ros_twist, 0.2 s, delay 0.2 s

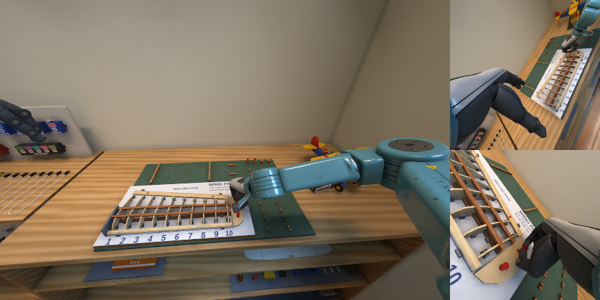R 512 -190 37, 5 1 -100, 100 8 5, 0, tips 18 35 106, 19 55 108, 6 44 63. L 478 257 368, 0 0 -100, -76 65 0, 96, tips 15 12 123, 21 -106 124, 4 -106 125. Base. Head -19 32. Camera 175 -29 489, 81 -27 -52, -32 -95 0

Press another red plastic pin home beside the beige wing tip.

right_twist: {linear: {x: -0.002, y: -0.001, z: -0.015}, angular: {x: 0.00, y: 0.00, z: 0.00}}
right_gripper: {position: 0.000}
right_thumb: {thumb_x: 0.000, thumb_y: 0.000, thumb_z: 0.000}
right_index: {index_x: 0.000, index_y: 0.000, index_z: 0.000}
right_middle: {middle_x: 0.000, middle_y: 0.000, middle_z: 0.000}
left_twist: {linear: {x: 0.000, y: 0.000, z: 0.000}, angular: {x: 0.00, y: 0.00, z: 0.00}}
left_gripper: {position: 0.096}
left_thumb: {thumb_x: 0.000, thumb_y: 0.000, thumb_z: 0.000}
left_index: {index_x: 0.000, index_y: 0.000, index_z: 0.000}
left_middle: {middle_x: 0.000, middle_y: 0.000, middle_z: 0.000}
cmd_vel: {linear: {x: 0.000, y: 0.000}, angular: {z: 0.00}}
head: {pan: 0.00, tilt: 0.00}
